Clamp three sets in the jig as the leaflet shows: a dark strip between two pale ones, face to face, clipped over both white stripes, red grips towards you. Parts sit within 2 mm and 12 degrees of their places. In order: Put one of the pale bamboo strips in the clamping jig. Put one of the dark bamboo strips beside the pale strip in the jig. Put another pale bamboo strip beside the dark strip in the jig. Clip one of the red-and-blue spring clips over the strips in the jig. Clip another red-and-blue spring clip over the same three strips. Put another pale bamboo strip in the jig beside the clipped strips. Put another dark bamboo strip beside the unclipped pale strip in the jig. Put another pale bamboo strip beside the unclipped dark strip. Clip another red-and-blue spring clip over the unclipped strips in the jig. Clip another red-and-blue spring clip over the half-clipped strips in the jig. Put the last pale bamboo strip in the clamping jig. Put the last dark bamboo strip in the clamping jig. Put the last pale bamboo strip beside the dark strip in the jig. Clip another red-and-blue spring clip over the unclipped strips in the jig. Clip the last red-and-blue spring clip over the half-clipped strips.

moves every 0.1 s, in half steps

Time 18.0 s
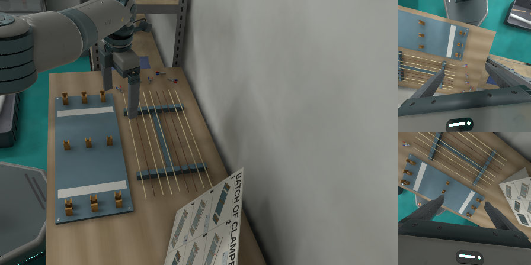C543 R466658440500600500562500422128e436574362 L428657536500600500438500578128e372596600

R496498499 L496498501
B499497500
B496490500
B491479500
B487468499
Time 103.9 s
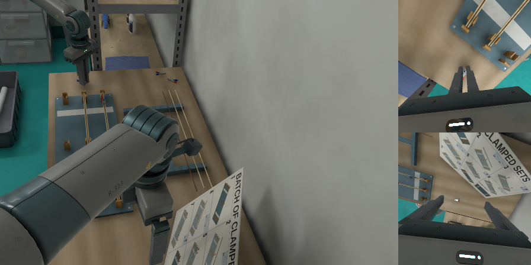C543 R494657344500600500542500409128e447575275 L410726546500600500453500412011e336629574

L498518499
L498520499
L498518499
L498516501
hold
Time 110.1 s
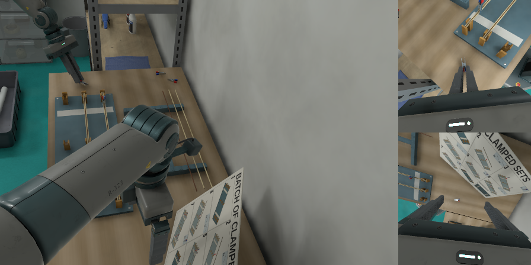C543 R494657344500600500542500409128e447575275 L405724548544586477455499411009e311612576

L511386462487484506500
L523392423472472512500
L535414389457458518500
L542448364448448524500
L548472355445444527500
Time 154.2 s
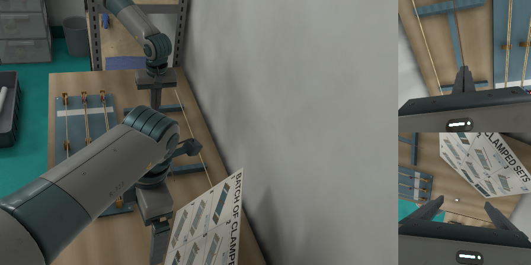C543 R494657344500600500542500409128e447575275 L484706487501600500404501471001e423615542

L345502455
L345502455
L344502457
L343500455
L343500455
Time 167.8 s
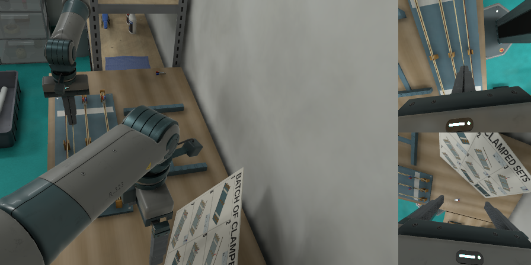C543 R494657344500600500542500409128e447575275 L418709467501600500404501471001e408630550

L464556489
L484542496
L494520500
L498508501
hold
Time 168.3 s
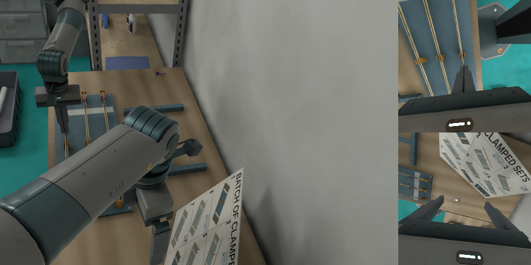C543 R494658344500600500542500409128e447575275 L414717466500600500404500471001e405635549

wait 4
L499500502
hold
hold
hold
L498504501
L498510501
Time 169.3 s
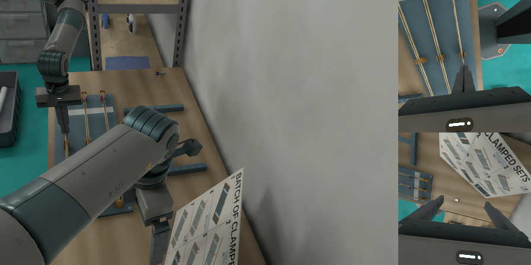C543 R494658344500600500542500409128e447575275 L414718466500600500404500471001e405636549

L498514501
L498514501
L498510501
hold
hold
L498498501
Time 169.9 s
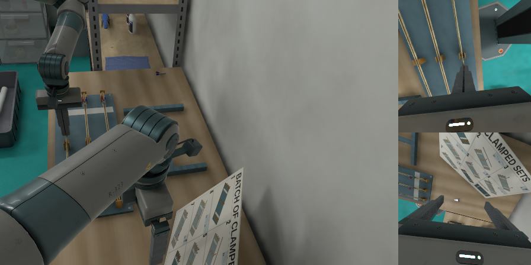C543 R494657344500600500542500409128e447575275 L414720466500600500404500471001e405637549

L498496501
L496496499
L492498500
L491500498
L492500500
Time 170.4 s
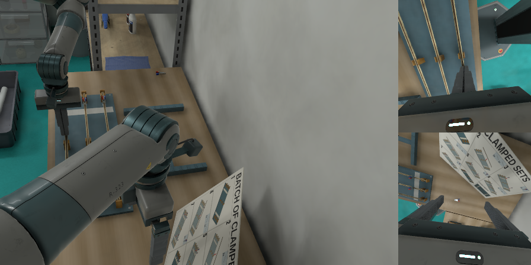C543 R494658344500600500542500409128e447575275 L413720466500600500404500471001e404637549

L494502500
L494504500
L496504499
hold
L496502501
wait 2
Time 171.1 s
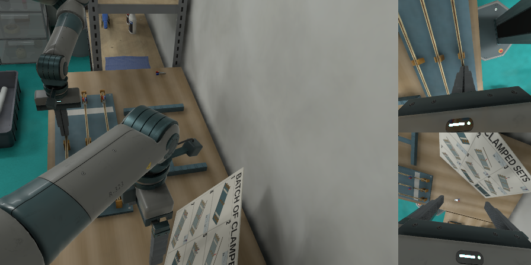C543 R494658344500600500542500409128e447575275 L413720466500600500404500471001e404637548

L498498501500500500500
hold
hold
hold
L498500501500500500514
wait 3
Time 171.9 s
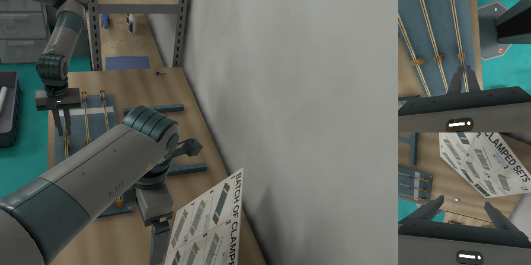C543 R494657344500600500542500409128e447575275 L413720466500600500404500471015e404637548

L499474502500498500500
L500450508500494500500
L515430533502476499500
L532428564506456500540
L552448594510436499540
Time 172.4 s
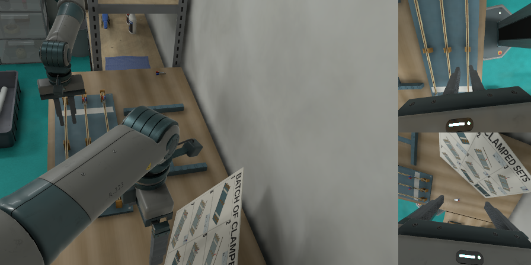C543 R494658344500600500542500409128e447575275 L417710472500600502410501456043e404632552

L563470612512422499535e462458550
L567490621514416496500e457466547
L568496623515414494500
L568498623517414493500
L568498623516414491500
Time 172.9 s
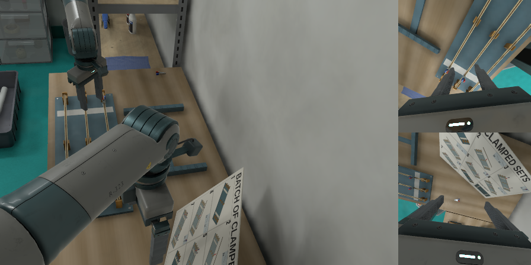C543 R494657344500600500542500409128e447575275 L432707497498599512452510413062e395625562

L569498625516414490500
L569498625517414487500
L569498625519416485500e487490512
L570498622518416483500e495492505
L570498624518416481500e501494502
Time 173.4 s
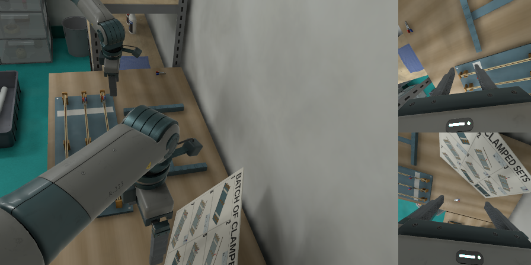C543 R494657344500600500542500409128e447575275 L447707523496597522513522403062e390623566

L570498624517416479500
L570498624519418476500
L568496623519418476500
L570496622520418474500
L570496622519418472500
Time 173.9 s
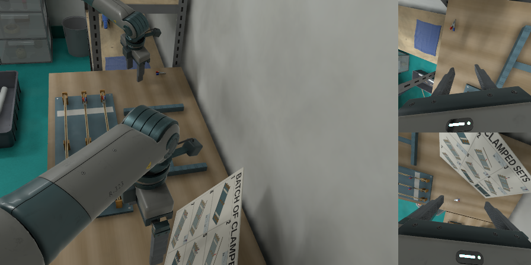C543 R494657344500600500542500409128e447575275 L463707549495595532570526433062e392623565

L570498622521420472500
L570498622521420470500
L570496622520422468500
L569502620520422466500
L568524614520426466500
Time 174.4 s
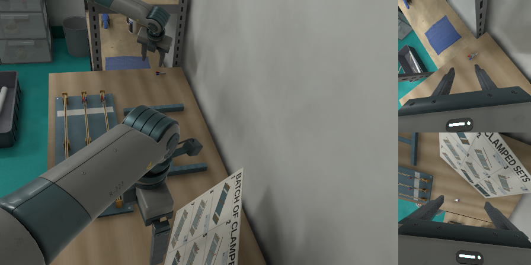C543 R494658344500600500542500409128e447575275 L478707574493591541598513487062e399625559

L563552603520434468500
L542574572517454477500
L523580539510476485500
L506562515
L501538504
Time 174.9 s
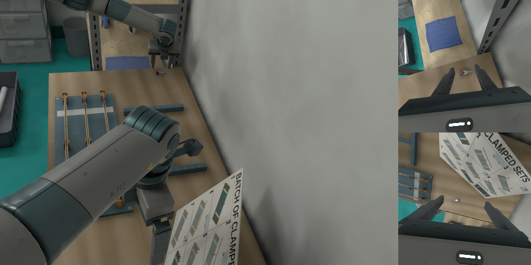C543 R495658344500600500542500409128e447575275 L485721586493589546599500515062e410632547

hold
hold
hold
L499500498
L498500499500500500500
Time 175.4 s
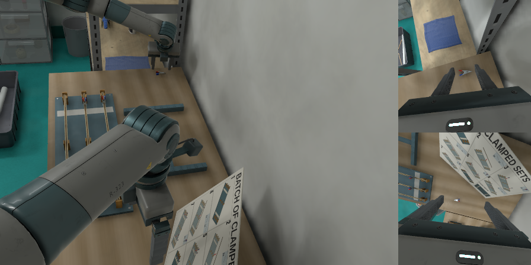C543 R494658344500600500542500409128e447575275 L485723586494588546599500514062e410633547

hold
hold
L498512501
L498524499
L498532499500502500500
L498528499
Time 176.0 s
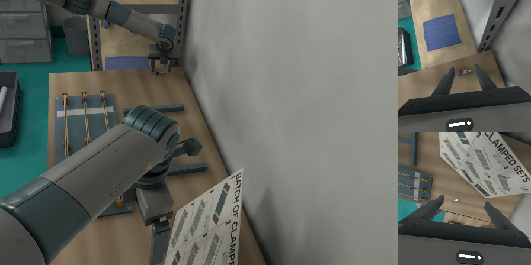C543 R494658344500600500542500409128e447575275 L485726586494588546599500514062e411634544

L498520501
hold
L496504501
L496500501
L496500501500500500478
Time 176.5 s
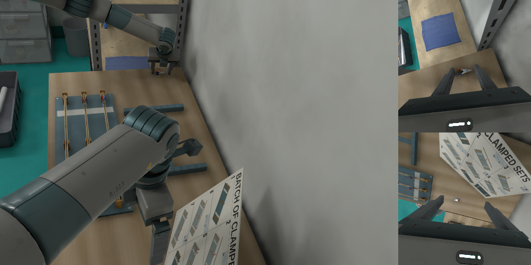C543 R494658344500600500542500409128e447575275 L486729586494588547599500513062e412636543

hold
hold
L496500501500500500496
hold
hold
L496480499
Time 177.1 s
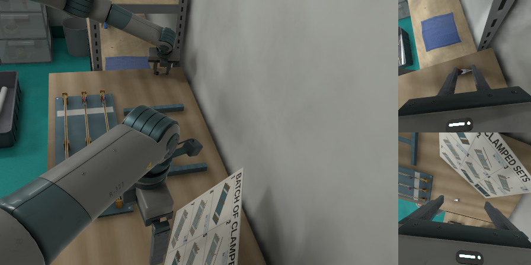C543 R494658344500600500542500409128e447575275 L486729586494588547599500513043e412636542

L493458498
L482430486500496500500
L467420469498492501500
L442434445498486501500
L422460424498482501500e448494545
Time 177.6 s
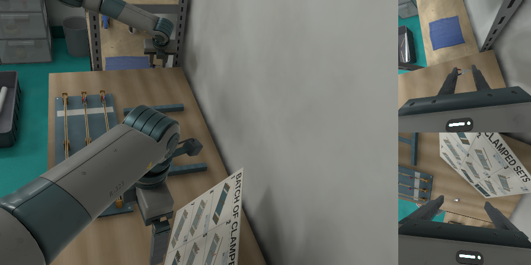C543 R494657344500600500542500409128e447575275 L480716580492588546598499518043e405631552

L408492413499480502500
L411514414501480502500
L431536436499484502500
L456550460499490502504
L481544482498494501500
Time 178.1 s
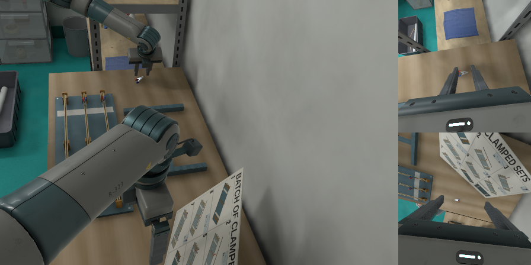C543 R494657344500600500542500409128e447575275 L465721566486588545596500529037e395636556

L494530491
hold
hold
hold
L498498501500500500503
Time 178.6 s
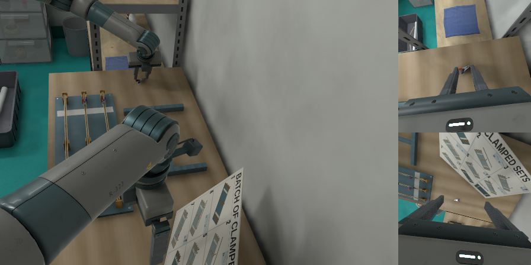C543 R494657344500600500542500409128e447575275 L465724565486588545596500529039e396638555

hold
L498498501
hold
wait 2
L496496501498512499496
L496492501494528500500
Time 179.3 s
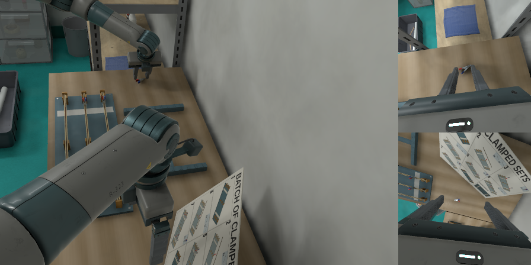C543 R494658344500600500542500409128e447575275 L465724565487588545596500528036e395637555

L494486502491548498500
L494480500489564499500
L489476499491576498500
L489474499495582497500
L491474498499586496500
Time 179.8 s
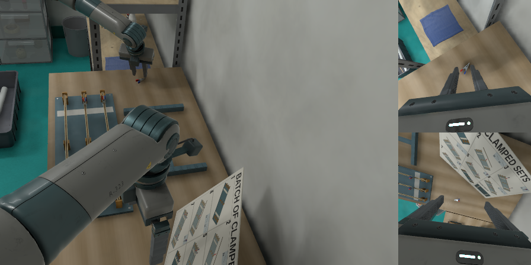C543 R494657344500600500542500409128e447575275 L464720565507591541599500483036e383632565

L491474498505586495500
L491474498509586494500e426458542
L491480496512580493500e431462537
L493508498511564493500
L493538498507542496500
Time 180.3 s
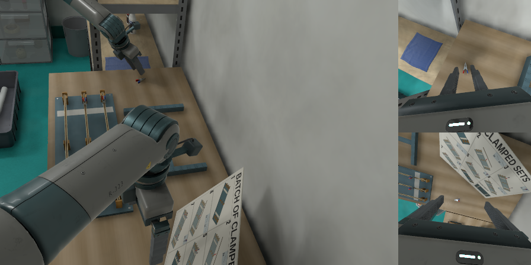C543 R494657344500600500542500409128e447575275 L463716565534588534572499431036e368625574

L496544499503522497500
L498532501
L500514500
hold
hold
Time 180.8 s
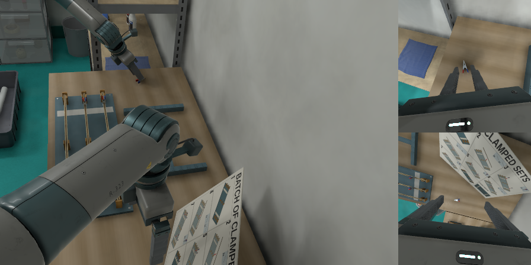C543 R494657344500600500542500409128e447575275 L463723565538587532565500424036e366627573

hold
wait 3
L498506501
L498516501500498500500
L496524499
L498526499
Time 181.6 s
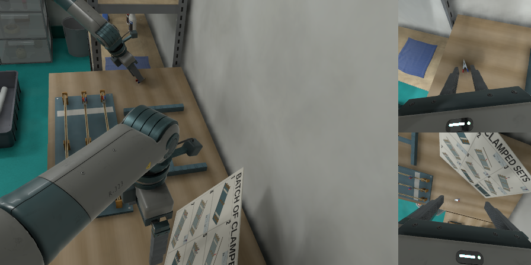C543 R494657344500600500542500409128e447575275 L463725565538587532566500425036e367629572

L498522499
L498518501
L496512501
L498508501
hold
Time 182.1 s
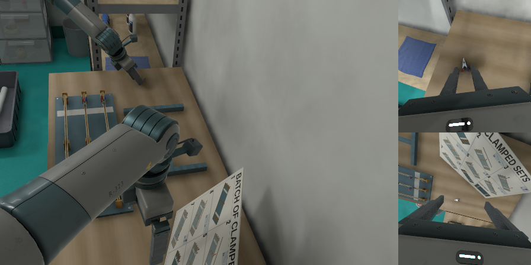C543 R494657344500600500542500409128e447575275 L462729565538587532566500425036e367631571

hold
L498500501500500500472
hold
hold
L498500501500500500497
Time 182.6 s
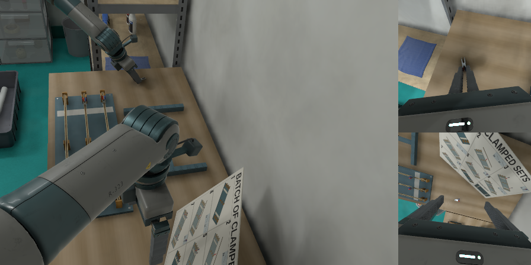C543 R494657344500600500542500409128e447575275 L462729565537587533566500425010e367631571

hold
hold
hold
L498474499
L495448495498498499500e493470514
L480420479484492496500
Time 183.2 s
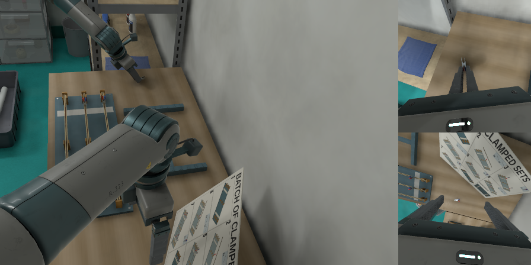C543 R494657344500600500542500409128e447575275 L462726564538587533566500425010e367629572

L458414458466484497500
L438430432447476496500
L423452415435470497500
L414472405427468499500e416468520
L412478402424466502500e417468516
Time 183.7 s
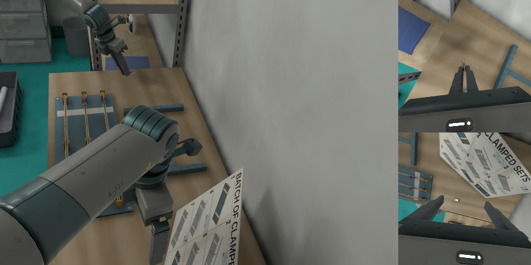C543 R494657344500600500542500409128e447575275 L450713551536593507577475442010e352621578

L411478400423464506500e421468513
L411476400424464510500
L410476398423466514500
L411474400424466516500
L411472400425468520500
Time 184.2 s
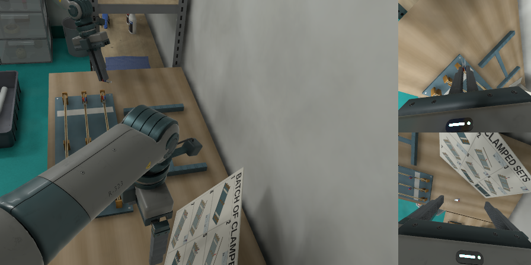C543 R494657344500600500542500409128e447575275 L432708530533588466590460482010e336615580

L410472402426468524500
L410470402425472528500
L412470402425474530500
L412470403426476532500
L416480411430478533500
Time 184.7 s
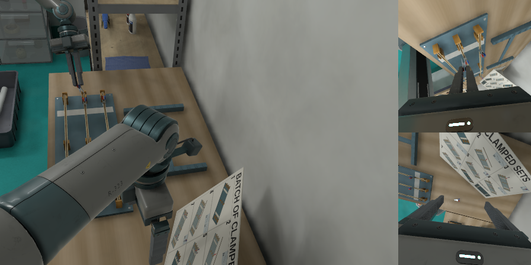C543 R494657344500600500542500409128e447575275 L413702510528567431596480519010e325614578

L434506431445484527500
L457532454464490520500
L477540475480496511500
L489530490
hold
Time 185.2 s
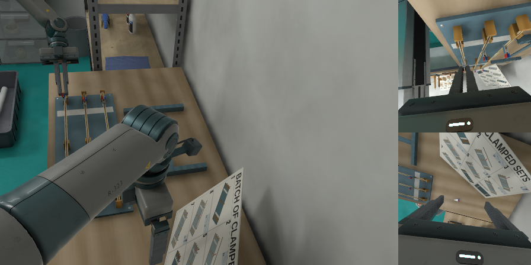C543 R494657344500600500542500409128e447575275 L404707500525550417596500529009e323621576

hold
hold
L498500499
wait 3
L498506501
L498512501
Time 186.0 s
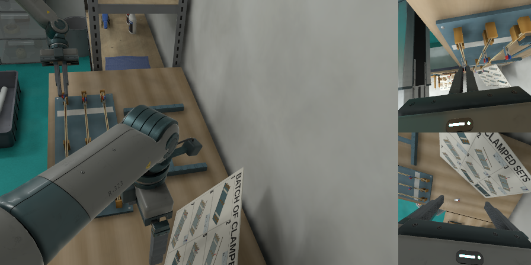C543 R494657344500600500542500409128e447575275 L404708500525550417596500529009e323621576

L500518500
L500518500
L500518500
L498514501
L498510499
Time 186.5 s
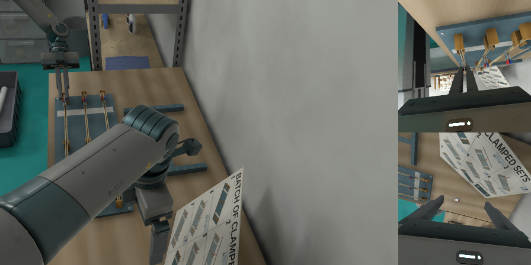C543 R494657344500600500542500409128e447575275 L404712500525550417596500529009e324624575

hold
hold
L498500501
hold
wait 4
L498498501499500498530
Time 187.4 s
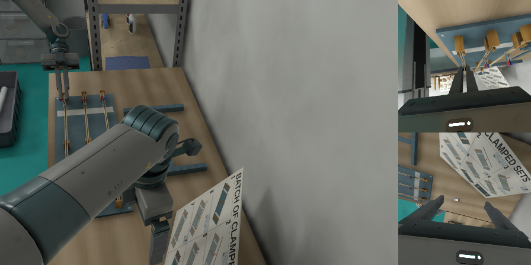C543 R494657344500600500542500409128e447575275 L404712500525550417596500529009e324624575

hold
hold
hold
hold
hold
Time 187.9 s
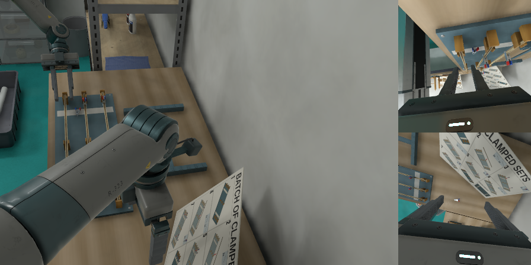C543 R494657344500600500542500409128e447575275 L404712500525550417596500529039e324624575

hold
hold
hold
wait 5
L498474499
L499448498504502499500
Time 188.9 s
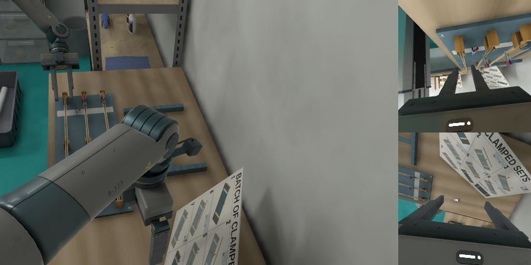C543 R494657344500600500542500409128e447575275 L404712500525550417596500529039e324624575

L502426499514510490500
L506422498528518480500
L508450498541530468500
L510484497550540462522
L512512499556548460500
